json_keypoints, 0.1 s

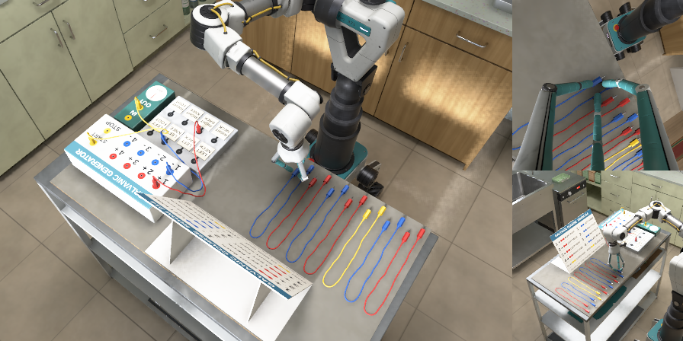R 446 107 43, -25 -2 -97, -57 81 13, 23, tips 0 -18 200, 15 9 199, -16 9 199. Base. Camera 1078 501 1157, -41 -36 -84, -67 74 1
{"arm": {"points": [476.2, 109.9, 158.9, 457.9, 90.1, 40.1, 433.6, 124.5, 45.7], "thumb": [0.0, -17.5, 199.6], "index": [15.1, 8.7, 199.4], "middle": [-15.6, 9.0, 199.4]}, "base": [0.0, 0.0, 0.000]}

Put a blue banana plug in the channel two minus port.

{"arm": {"points": [478.3, 109.8, 159.0, 460.0, 90.0, 40.1, 435.7, 124.5, 45.7], "thumb": [0.0, -18.4, 199.2], "index": [15.0, 8.9, 199.5], "middle": [-15.7, 8.8, 199.3]}, "base": [0.2, 0.1, 0.000]}
